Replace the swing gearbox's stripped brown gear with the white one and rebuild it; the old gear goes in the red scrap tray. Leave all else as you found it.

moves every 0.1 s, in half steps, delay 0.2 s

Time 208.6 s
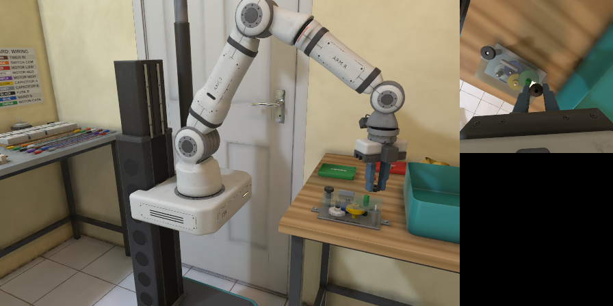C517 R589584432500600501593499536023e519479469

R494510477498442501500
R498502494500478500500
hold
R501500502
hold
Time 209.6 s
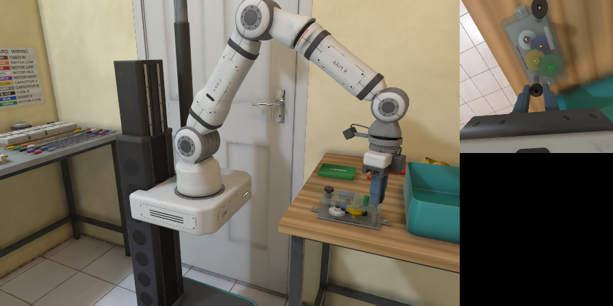C517 R587588425500600501569500572023e520481465

R500508500498546499500
R500502500500588500500
R500502500501610502500
R500502500501614502500
R500502500501614502500
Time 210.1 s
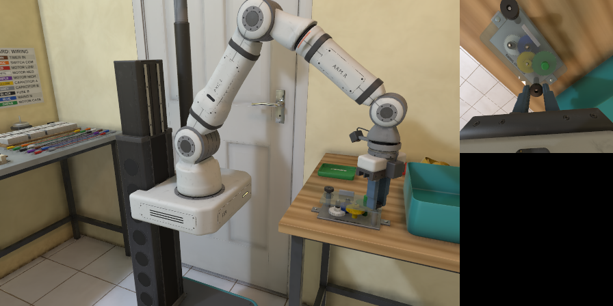C517 R587589425500600500596500528023e520481465

R500502500501614502500
R500502500501616502500
R500502500501616502500
R500502500501614502500
R500502500501614502500
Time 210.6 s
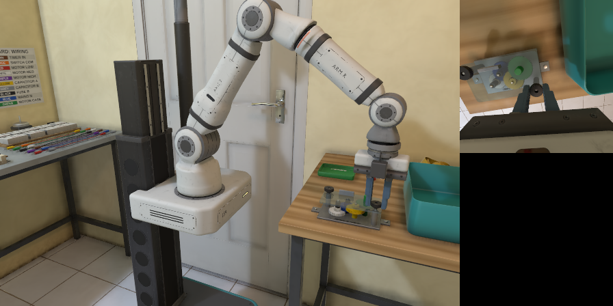C517 R587590425501600500572499431023e520481465

R500502500501616502500
R500502500502616501500
R500502500502614501500
R500502500502614501500
R500502500502616501500
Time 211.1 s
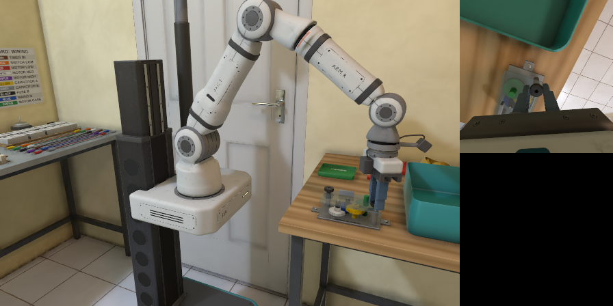C517 R587590425501600499477499403023e520481465

R500502500502616501500
R500502500502616501500
R500502500500616500500
R500502500500614500500
R500502500500614500500
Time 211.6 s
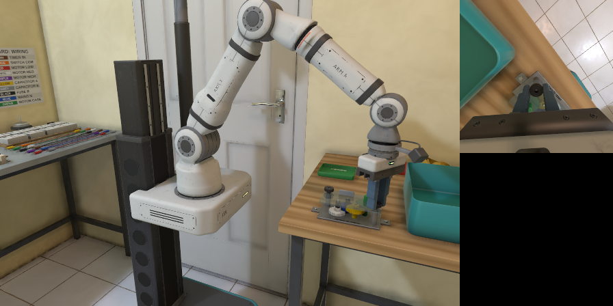C517 R587590425500600500404500471023e521481465

R500502500501616502500
R500502500501616502500
R500502500501614502500
R500504500501614502500
R500504500501616502500
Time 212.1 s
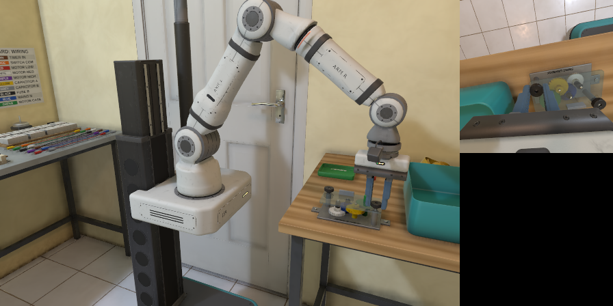C517 R587590425501600500426500568023e520481465

R500504500501616502500
R500504500501614502500
R500504500501608502500
R500504500501570502500
hold
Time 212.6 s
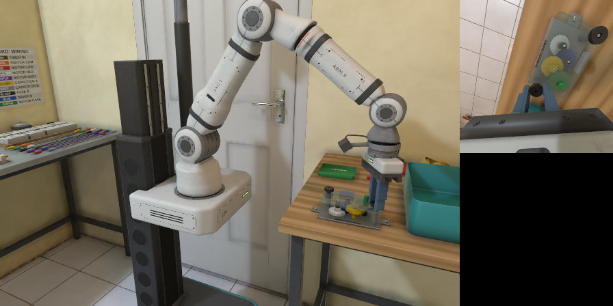C517 R587590425501600500520500598023e520481465

hold
hold
R500504500500500500510
R500504500500500500506
hold
R500498500
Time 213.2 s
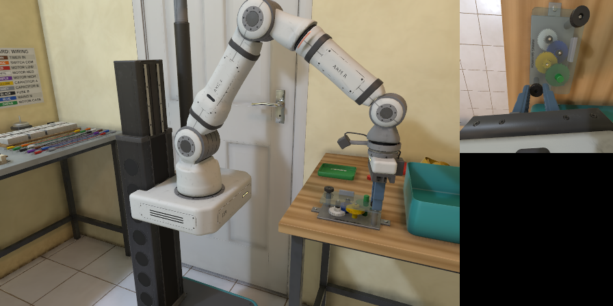C517 R587590425501600500531500595031e521481465

hold
hold
R500498500500476500500
R500498500502432499500
R500500500502400499500
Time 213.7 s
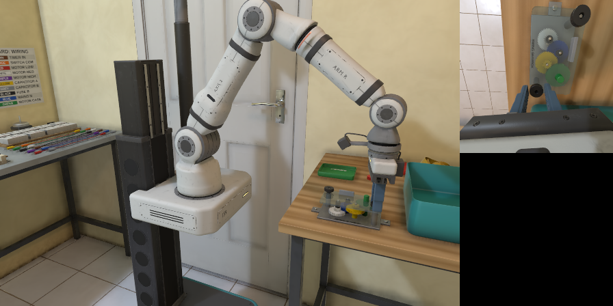C517 R587590425500600500524500597029e521481465

R500500500500388500500
R500500500499386498500
R500498500499386498500
R498498501500386500500
R500498500500386500500
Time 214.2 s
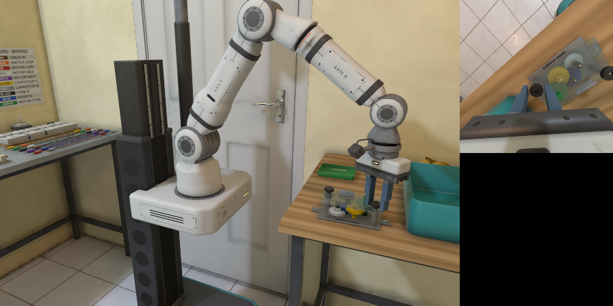C517 R587590425500600500433500574029e521481465

R500500500502386499500
R500500500502386499500
R500500500500386500500
R500500500499386498500
R500500500499386498500
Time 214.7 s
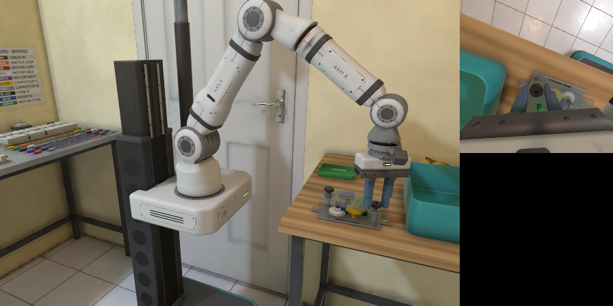C517 R587590425500600500402500479029e521481465

R500500500500388500500
R500500500500386500500
R500500500502386499500
R498498501502386499500
R500498500499386498500
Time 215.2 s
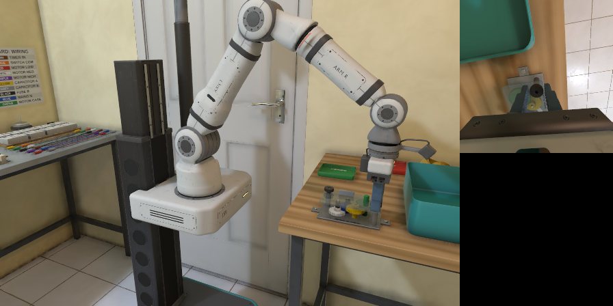C517 R587590425500600500469500405029e521481465

R500500500499386498500
R500500500500386500500
R500500500500388500500
R500500500499388498500
R498500501499386498500
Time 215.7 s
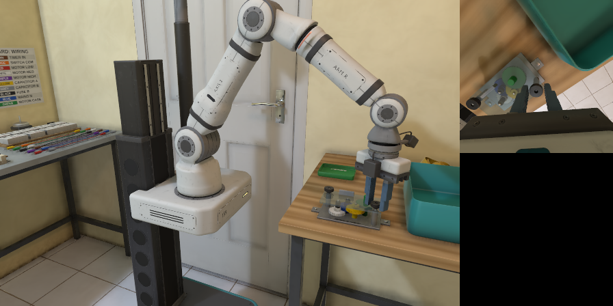C517 R587590425500600500566500425029e521481465

R498498501500386500500
R500498500500386500500
R500500500502386499500
R500500500501386498500
R500500500499386498500
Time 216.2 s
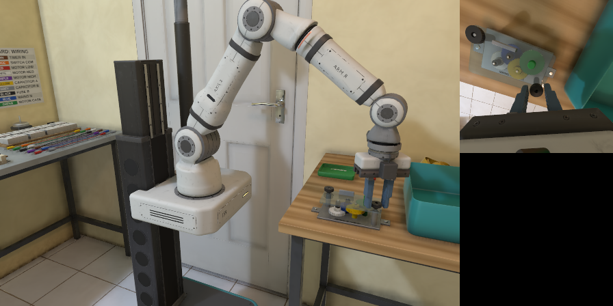C517 R587590425500600500598500520029e521481465

R500500500499412498500
R500500500500456500500
hold
hold
R500500500500500500470
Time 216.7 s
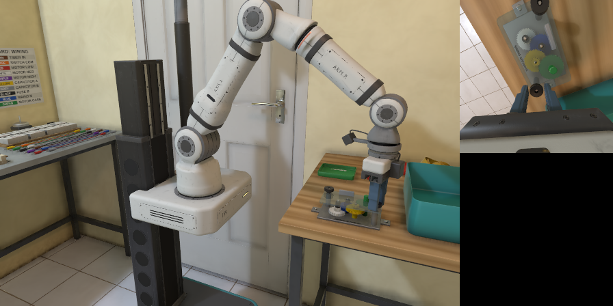C517 R587590425500600500569500573029e521481465

hold
hold
hold
R500498500500508500500
R500498500500546500500
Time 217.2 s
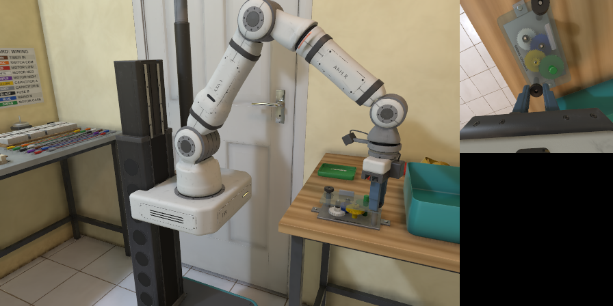C517 R587590425500600500569500573023e521481465

R500498500500588500500
R500498500500610500500
R500498500501614502500
R500498500501614502500
R500498500499614502500
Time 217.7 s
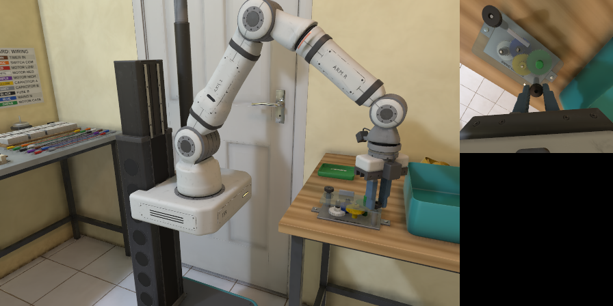C517 R587590425500600500600500507023e521481465

R500498500499614502500
R500498500501614502500
R500498500501614502500
R500498500501614502500
R500498500501614502500
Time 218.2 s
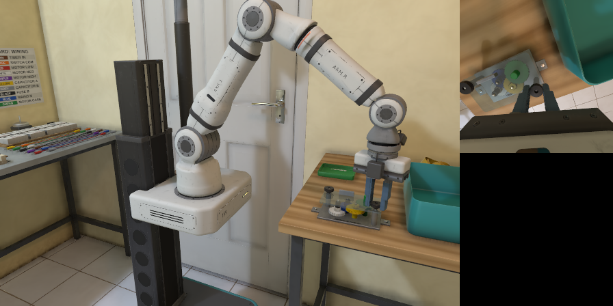C517 R587590425500600500556500417023e521481465

R500498500501614502500
R500498500501614502500
R500498500500614500500
R500498500500614500500
R500498500500612500500
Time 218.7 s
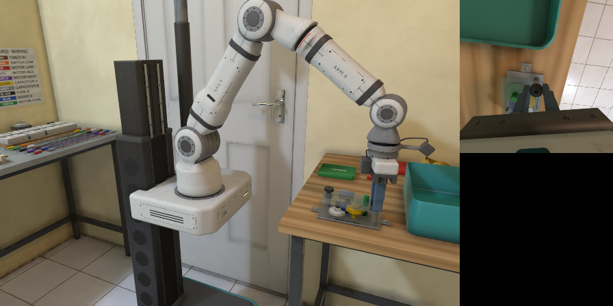C517 R587590425500600500457500410023e521481465

R500498500500612500500
R500498500501614502500
R500498500501614502500
R500498500501614502500
R500498500501614502500
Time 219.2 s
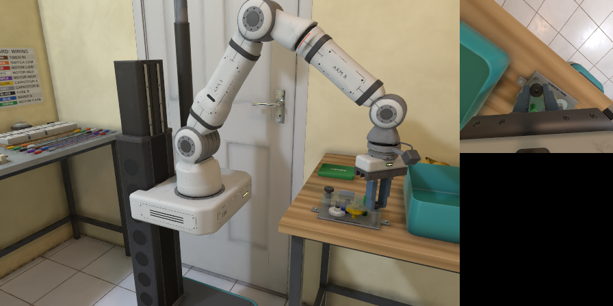C517 R587590425500600500400500491023e521481465

R500498500501614502500
R500498500501614502500
R500498500501614502500
R500498500501614502500
R500498500501614502500
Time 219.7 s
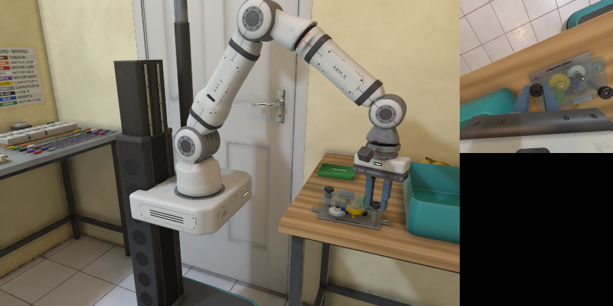C517 R587590425501600500443501582023e520481465

R500498500501614502500
R500496500501606502500
R500496500501568502500
hold
hold
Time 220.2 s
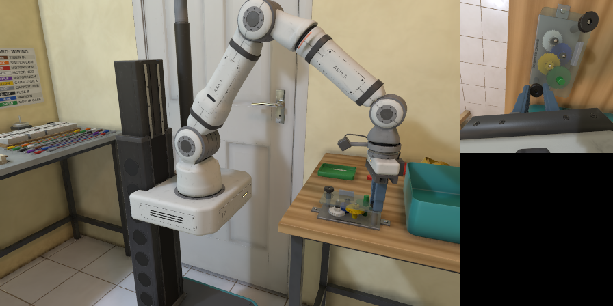C517 R587590425500600500529500596023e521481465

hold
R500496500502500499500
R500496500502500499510
R500496500502500499506
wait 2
R498502501500492500500
R498502501500454500500
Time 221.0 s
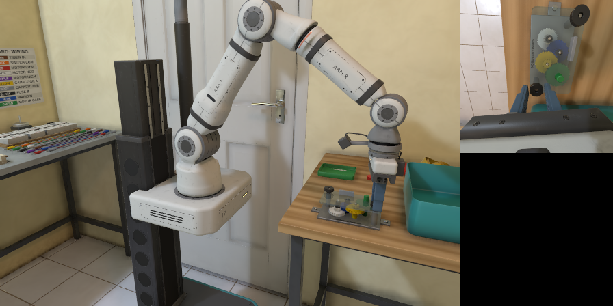C517 R587590425500600500531500595029e521481465

R501500502500412500500
R500498500499392498500
R500500500501386498500
R498500501502386499500
R500500500500386500500
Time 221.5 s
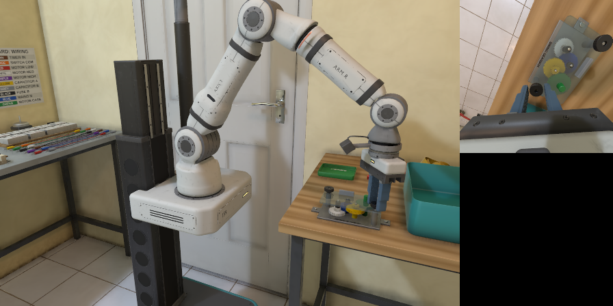C517 R587590425500600500469500595029e521481465

R500500500500386500500
R500498500500386500500
R500500500499386498500
R500500500501386498500
R500500500502388499500
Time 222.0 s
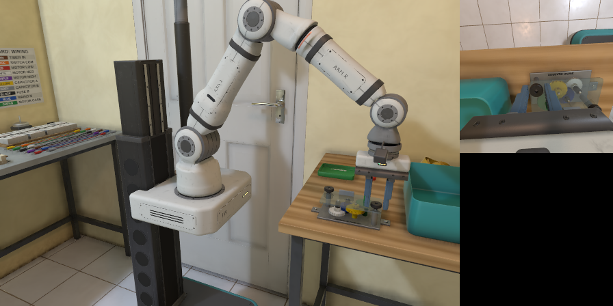C517 R587590425500600500402500520029e521481465

R500500500500388500500
R500500500500386500500
R498498501499386498500
R500498500499386498500
R500498500500386500500
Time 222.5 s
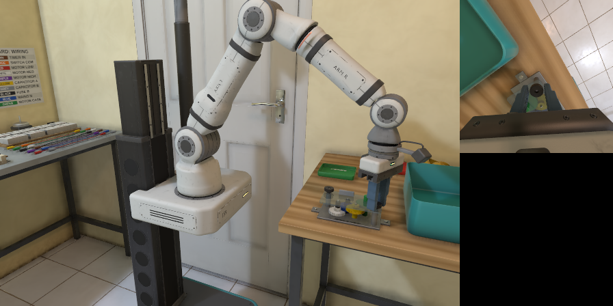C517 R587590425500600500433500426029e521481465

R500500500500386500500
R500500500500386500500
R500500500500386500500
R500500500500386500500
R500500500501386498500
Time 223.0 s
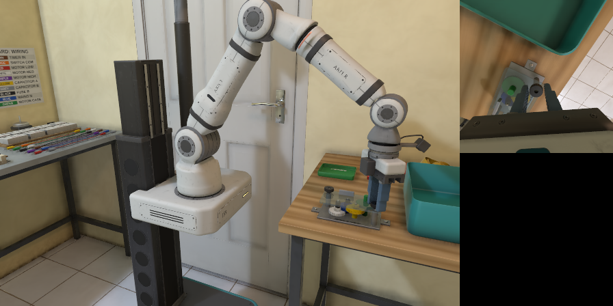C517 R587590425500600500531500405029e521481465

R498498501501388498500
R498498501500388500500
R500500500500386500500
R502500499499386498500
R500500500499386498500
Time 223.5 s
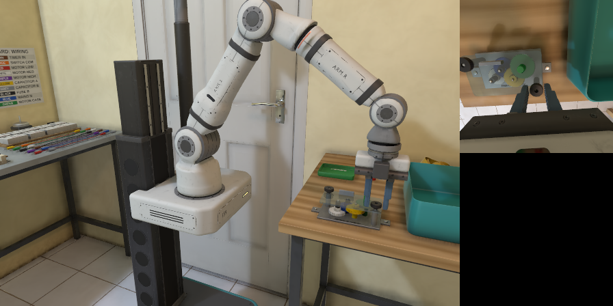C517 R587590425500600500598500478029e521481465

R498500501500386500500
R500500500500394500500
R500500500502432499500
hold
R500498500500496500500
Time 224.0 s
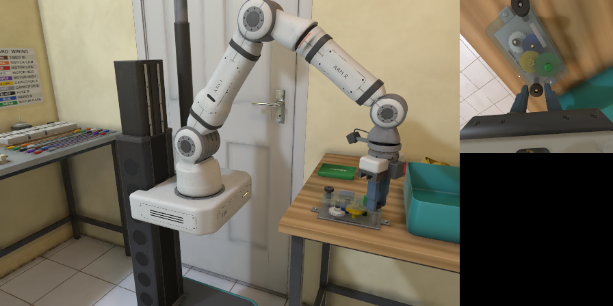C517 R587590425500600500572500569029e521481465

hold
R500500500500500500470
hold
R500500500
hold
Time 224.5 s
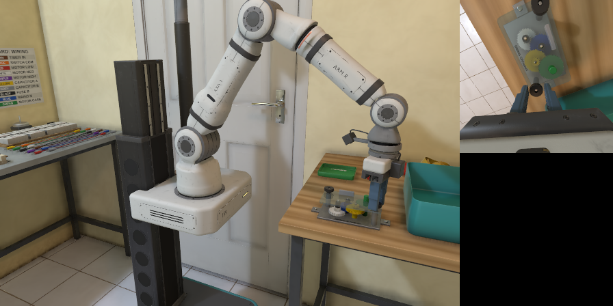C517 R587590425500600500569500573026e521481465

R500498500500508500500
R500498500500548500500
R500498500498590501500
R500498500498608501500
R500498500499612502500
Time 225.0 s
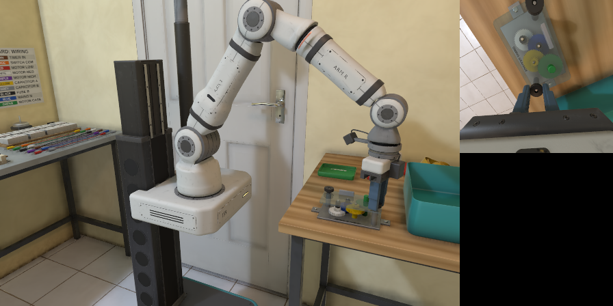C517 R587590425500600501584499555023e521481465

R500498500501614502500
R500498500501614502500
R500498500501614502500
R500498500501614502500
R500498500501614502500
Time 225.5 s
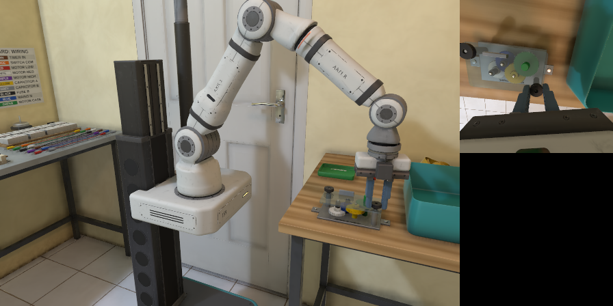C517 R587590425501600500590499456023e520481465

R500498500501614502500
R500498500501614502500
R500498500501614502500
R500498500501614502500
R500498500501614502500
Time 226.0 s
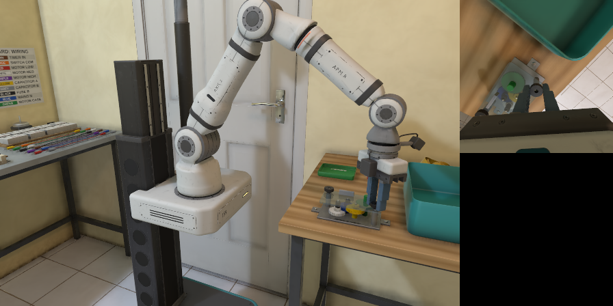C517 R587590425500600500508500400023e521481465

R500498500500614500500
R500498500500614500500
R500498500500614500500
R500498500500612500500
R500498500501612502500
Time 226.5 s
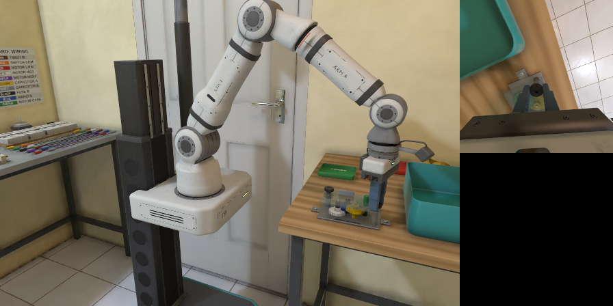C517 R587590425500600500418500443023e521481465

R500498500501614502500
R500498500501614502500
R500498500501614502500
R500498500501614502500
R500498500501614502500
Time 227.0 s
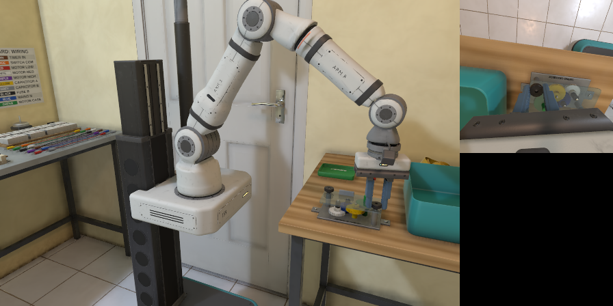C517 R587590425501600500409501542023e520481465

R500498500501614502500
R500498500501614502500
R500498500501614502500
R500498500501606502500
R500498500501568502500
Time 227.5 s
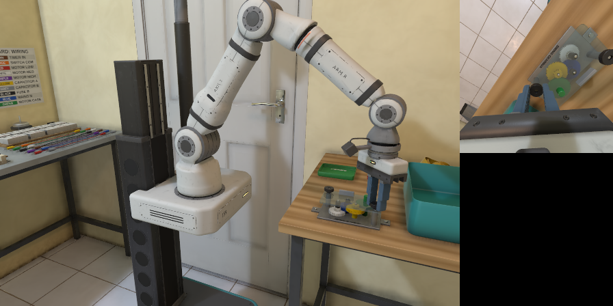C517 R587590425501600500491500600023e521481465

hold
R500498500500504500500
hold
R500498500500500500510
R500498500500500500506
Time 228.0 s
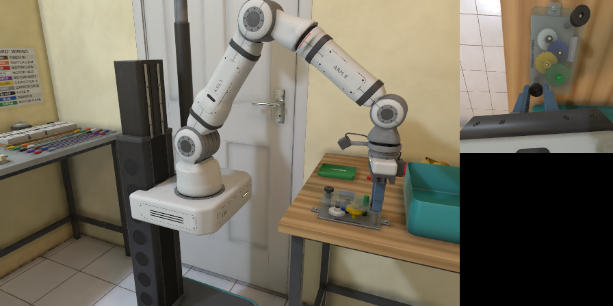C517 R587590425500600500531500595023e521481465

hold
hold
R500498500500492500500
R500500500500454500500
R498500501500412500500
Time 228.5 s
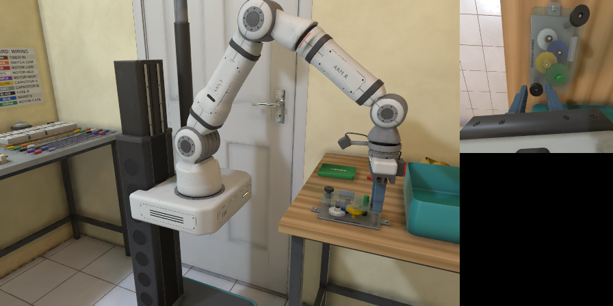C517 R587590425500600500529500596033e521481465

R498500501502390499500
R500498500501386498500
R500500500501388498500
R500500500500388500500
R500500500500386500500
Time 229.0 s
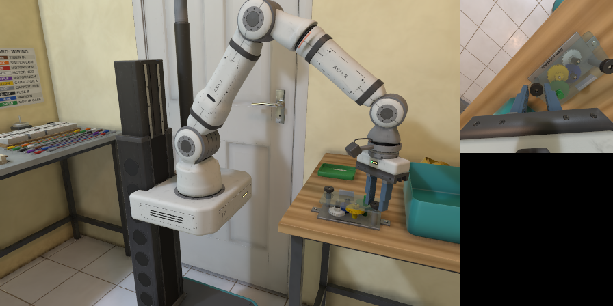C517 R587590425501600500441500581029e521481465

R500500500500386500500
R498500501499386498500
R500498500499386498500
R500498500502386499500
R500500500500386500500
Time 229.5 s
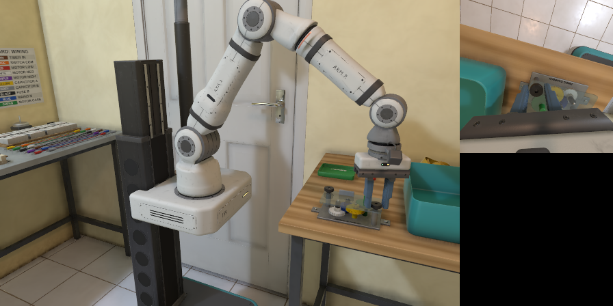C517 R587590425501600500401501489029e520481465

R500500500500386500500
R501498502500386500500
R500500500500386500500
R500500500500386500500
R500500500502388499500
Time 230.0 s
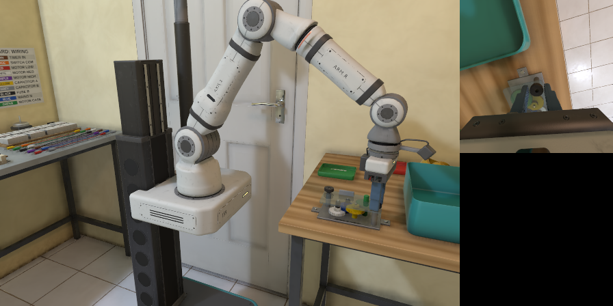C517 R587590425500600500459500409029e521481465

R500500500501388498500
R500500500499386498500
R498498501500386500500
R500498500500386500500
R499500498499386498500
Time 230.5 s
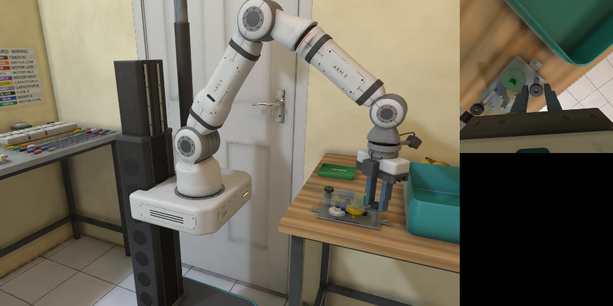C517 R587590426500600500558500419029e521481465

R500500500499386498500
R500500500500386500500
R500500500500386500500
R500500500502386499500
R498498501502388499500
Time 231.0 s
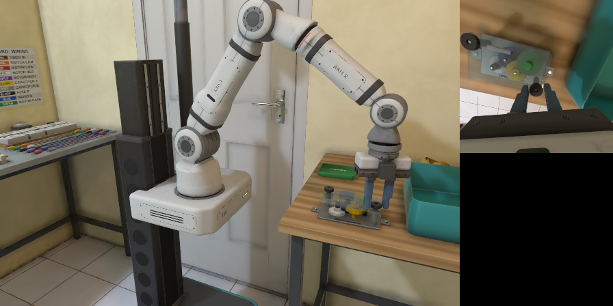C517 R587590425500600500600500510029e521481465

R500500500499394498500
R500500500499432498500
hold
R500498500500496500500
hold
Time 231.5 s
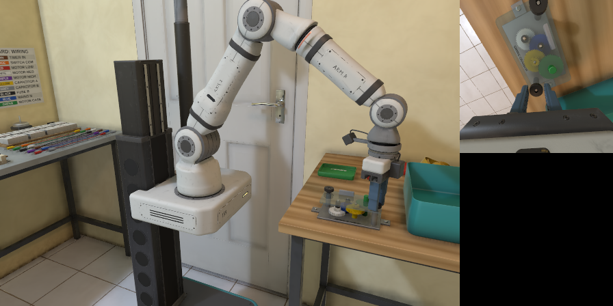C517 R587590425500600500569500572029e521481465

hold
R500500500500500500471
hold
hold
hold
hold
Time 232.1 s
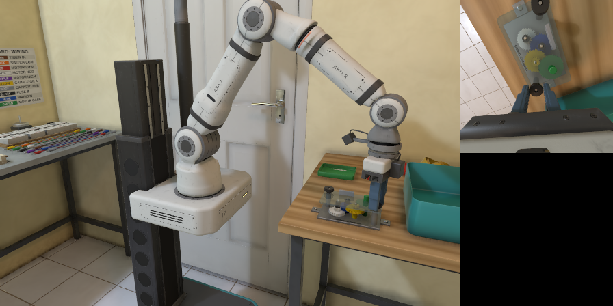C517 R587590425500600500569500573024e521481465

hold
R500500500500508500500
R500500500500548500500
R500500500500590500500
R500500500500608500500
R500500500501612502500
